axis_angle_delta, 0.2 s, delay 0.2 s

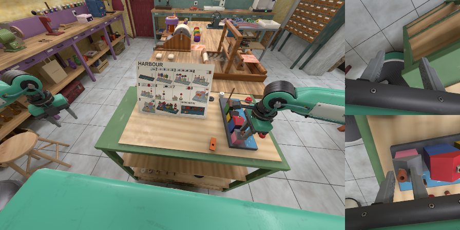R 439 -265 122, -1 1 -100, 100 2 -1, 27. L 394 555 123, 1 0 -100, 77 -63 0, 59. Base. Camera 130 11 557, 64 9 -76, 14 -99 0

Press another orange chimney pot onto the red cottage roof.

right position: 0.6 -0.2 4.5; rotation: -0.15 -0.02 -0.99 8.9
left position: 0.0 0.0 0.0
